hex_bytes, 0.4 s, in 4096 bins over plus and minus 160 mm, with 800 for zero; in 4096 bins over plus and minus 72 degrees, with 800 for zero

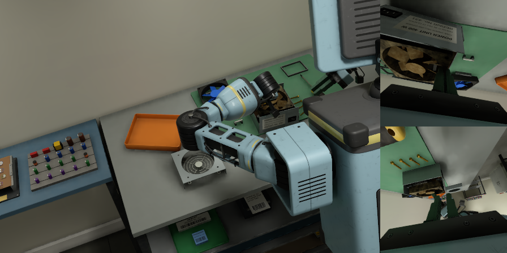R 314 1082 1178, -78 59 -20, 25 -1 -97, 14. L 103 1143 1198, -12 86 49, -97 0 -24, 4. Base. Camera 1235, -9 71 69, 99 13 0

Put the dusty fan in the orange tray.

800800800800800800DEA6E18E26237DA80D7C5FFF800800800
